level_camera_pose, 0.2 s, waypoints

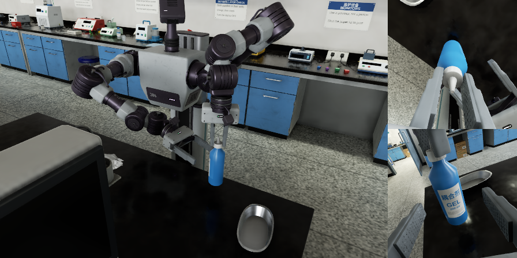R 42 508 806, 75 20 -63, -64 0 -77, 88. L 89 452 775, 0 100 0, -100 0 6, 27. Camera 653, 1 45 89, 100 -3 0
R510627451575520437436500423088 L522613444500600500400500506027

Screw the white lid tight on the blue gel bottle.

R512627452 L521613444500600500400500507000
